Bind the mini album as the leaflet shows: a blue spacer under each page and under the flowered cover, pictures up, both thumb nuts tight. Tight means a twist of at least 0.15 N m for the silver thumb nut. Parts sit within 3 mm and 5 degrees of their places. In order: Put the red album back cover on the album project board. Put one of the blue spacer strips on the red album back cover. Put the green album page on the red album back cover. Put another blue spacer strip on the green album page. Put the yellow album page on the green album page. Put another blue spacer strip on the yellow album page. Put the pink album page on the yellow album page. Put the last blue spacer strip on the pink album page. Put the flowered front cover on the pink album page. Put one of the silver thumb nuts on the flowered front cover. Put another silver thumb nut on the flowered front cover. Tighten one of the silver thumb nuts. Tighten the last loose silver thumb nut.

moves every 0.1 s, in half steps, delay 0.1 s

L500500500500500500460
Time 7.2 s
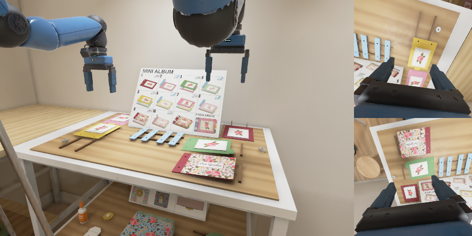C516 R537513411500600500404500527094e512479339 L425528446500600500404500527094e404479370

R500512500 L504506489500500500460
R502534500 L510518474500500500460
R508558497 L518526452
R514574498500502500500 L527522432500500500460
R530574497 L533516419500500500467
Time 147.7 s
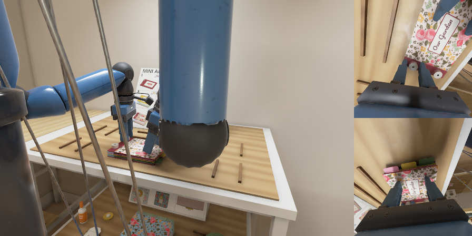C516 R480567404467594510470500404060e507521319 L454567422500600500490500400031e404522362

hold
hold
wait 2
L500500500500548500500
L500500500500596500500
L500500500500612500500
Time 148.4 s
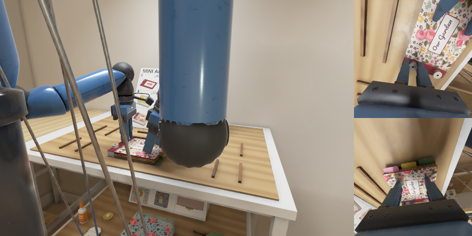C516 R480567404467594510470500404060e507521319 L455567422500600500477500403022e404522362

L500500500500614500500
L500500500500614500500
L500500500500614500500
L500500500500614500500
L500500500500614500500
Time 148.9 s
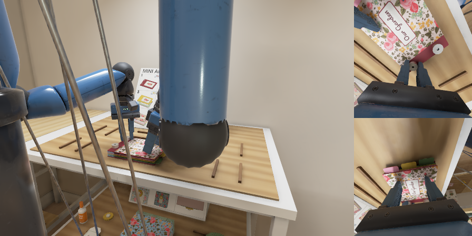C516 R480567404467594510470500404060e507521319 L455567422500600500401500485022e404522362

L500500500500614500500
L500500500500614500500
L500500502500614500500
L500500502500614500500
L500500500502614500500
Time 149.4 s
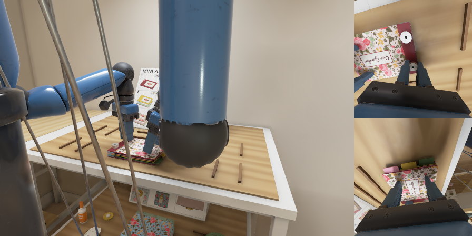C516 R480567404467594510470500404060e507521319 L455567422500600500432500573021e404522362

L500500500502614500500
L500500500500616500500
L500500500500608500500
L500500500500568500500
hold
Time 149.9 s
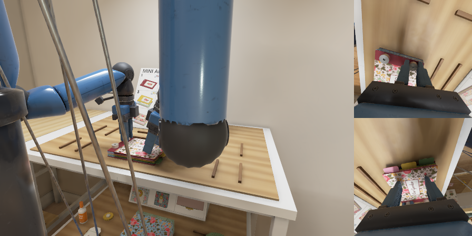C516 R480567404467594510470500404060e507521319 L455567422500600500535500594023e404522362

hold
L500500500500502500500
hold
hold
L500500500500546500500
L500500500500582500500
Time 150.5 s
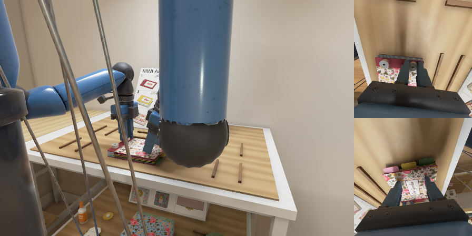C516 R480567404467594510470500404060e507521319 L455567422500600500551500586023e404522362

L500500500500560500500
hold
hold
L500500500500500500500
hold
L500500500500500500519
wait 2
